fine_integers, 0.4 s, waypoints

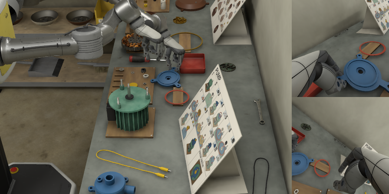R 681 130 201, -4 -15 -99, 97 -23 -1, 14, tips 15 29 134, 16 72 135, 7 47 80, -11 43 71. L 761 314 23, -10 -28 -96, -94 35 0, 3, tips 16 -37 134, 17 -64 135, 7 -49 68, -11 -46 60. Base. Camera 782 -1568 1246, -7 80 -59, 100 5 -4
68099,13020,20096,23878,18944,-1914,1391,1507,2943,13425,1627,7196,13521,690,4712,8013,-1067,4346,7148,76112,31387,2307,16413,-23762,2523,301,1632,-3696,13401,1695,-6377,13517,716,-4855,6778,-1082,-4631,5999,0,0,0

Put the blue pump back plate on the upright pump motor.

71545,18939,5184,26721,18669,3391,1397,1478,2895,13347,1599,7225,13522,675,4718,7961,-1068,4348,7206,76095,31340,2328,16409,-23768,2472,0,2032,-7593,11402,2494,-2676,11511,704,-4779,6813,-1080,-4576,6024,2,9,2
